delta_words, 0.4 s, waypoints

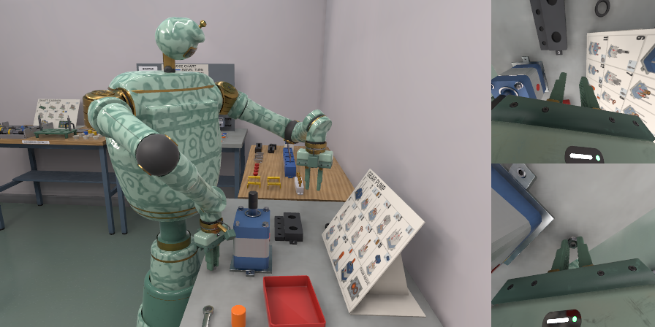R -99 599 941, 1 100 1, -54 1 -84, 16. L 227 399 1095, 0 100 0, 94 0 -33, 26. Base. Camera 621, 0 28 96, 100 0 0

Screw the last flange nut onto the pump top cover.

R right 24 up 152 away 5 ccw 4 close 16 L right 0 B500500500
